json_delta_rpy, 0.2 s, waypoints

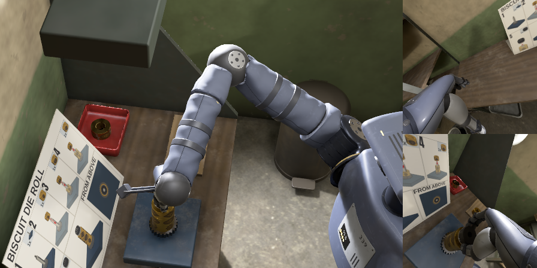R 497 -242 170, 1 -1 -100, -14 -99 0, 38, tips 14 19 124, 24 73 126, 6 72 126, -10 43 56, -22 42 51. L 488 250 272, 0 0 -100, -100 0 0, 96, tips 15 12 123, 21 -106 124, 4 -106 125, -13 -107 122, -28 -104 102. Base. Camera 654 611 1520, -17 -59 -79, -97 24 3

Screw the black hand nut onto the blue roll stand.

{"right": {"position": {"x": 1.0, "y": 0.3, "z": 0.9}, "rotation": {"roll": 0.4, "pitch": 0.6, "yaw": 0.5}, "grip": 0.25, "thumb": {"thumb_x": 1.0, "thumb_y": 5.0, "thumb_z": -1.0}, "index": {"index_x": 0.0, "index_y": -3.0, "index_z": -1.0}, "middle": {"middle_x": 0.0, "middle_y": -3.0, "middle_z": -1.0}, "ring": {"ring_x": -0.2, "ring_y": -0.6, "ring_z": -0.3}, "little": {"little_x": 0.4, "little_y": 0.0, "little_z": -0.1}}, "left": {"position": {"x": 0.4, "y": 0.0, "z": -0.3}}, "base": {"forward": 0.3, "left": 0.1, "turn_left": 0.0}}
